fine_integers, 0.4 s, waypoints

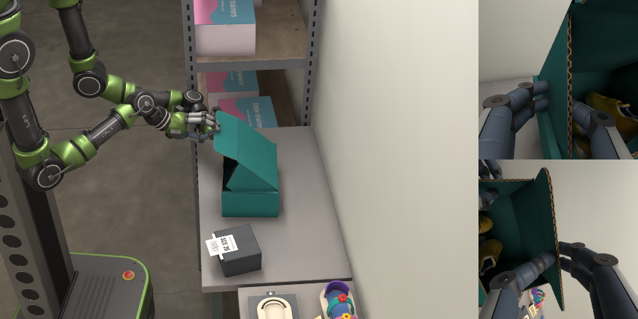R 528 71 256, 99 9 -10, 9 1 100, 0, tips 0 -11 144, 12 5 145, -12 4 146. L 608 174 130, 95 -25 -21, -25 -97 0, 1, tips 0 -1 142, 12 -20 146, -12 -18 146. Base. Camera 747 -1427 1438, -7 75 -65, 100 10 0
52788,7060,25585,12310,13505,12286,0,0,-1134,14396,1151,511,14507,-1152,431,14610,60822,17393,13002,23051,-2972,18656,90,0,-106,14181,1152,-1990,14617,-1152,-1823,14634,0,0,0

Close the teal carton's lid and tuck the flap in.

52326,6950,21033,12010,13179,12510,0,0,-334,14096,1152,-290,14207,-1151,-769,14110,60903,17422,13109,23033,-2983,18639,0,0,-989,13679,1152,-1716,14589,-1152,-811,14274,3,-2,0
